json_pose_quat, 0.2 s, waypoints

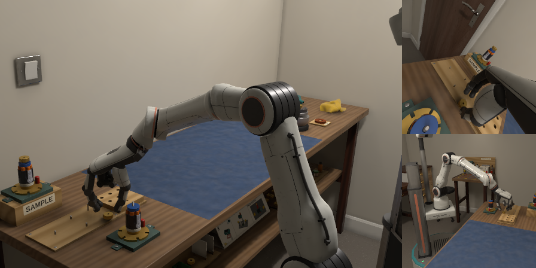R 528 -455 52, 2 0 -100, 97 -25 2, 37, tips 22 37 176, 34 95 178, 9 96 178, -14 57 93, -30 56 84. Base. Camera 380 789 703, -9 -94 -33, -100 8 3
{"arm": {"position": [0.528, -0.455, 0.052], "rotation": [0.009, 0.790, 0.613, 0.008], "gripper": 0.037, "thumb": [0.022, 0.037, 0.176], "index": [0.034, 0.095, 0.178], "middle": [0.009, 0.096, 0.178], "ring": [-0.014, 0.057, 0.093], "little": [-0.030, 0.056, 0.084]}, "base": [0.000, 0.000, 0.000]}

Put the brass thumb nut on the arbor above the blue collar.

{"arm": {"position": [0.529, -0.455, 0.052], "gripper": 0.038, "thumb": [0.022, 0.037, 0.177], "index": [0.034, 0.096, 0.178], "ring": [-0.014, 0.057, 0.094]}}
